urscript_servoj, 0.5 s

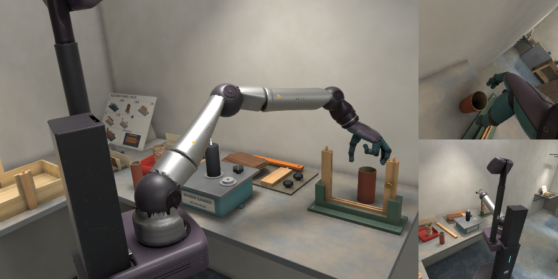R joints -22 61 -51 51 18 54 45, 765 -52 953, 0 0 -100, 64 -77 0, 78, tips 15 0 124, 23 93 125, 7 93 125, -10 40 66, -21 39 60. Torso joints 618. Base. Camera -180 -762 1427, 44 84 -32, 87 -49 -9
servoj([-0.3878, 1.0638, -0.8883, 0.8865, 0.3060, 0.9470, 0.7853])
rq_move(49)
set_thumb([0.015, 0.000, 0.124])
set_index([0.023, 0.093, 0.125])
set_middle([0.007, 0.093, 0.125])
set_ring([-0.010, 0.040, 0.066])
set_little([-0.021, 0.039, 0.060])
set_torso([0.618])
set_base([0.000, 0.000, 0.0000])

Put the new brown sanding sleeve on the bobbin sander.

servoj([-0.3804, 1.1112, -0.8734, 0.9003, 0.3131, 0.8911, 0.8022])
rq_move(78)
set_thumb([0.015, 0.005, 0.124])
set_index([0.023, 0.087, 0.125])
set_middle([0.007, 0.088, 0.125])
set_little([-0.021, 0.039, 0.059])
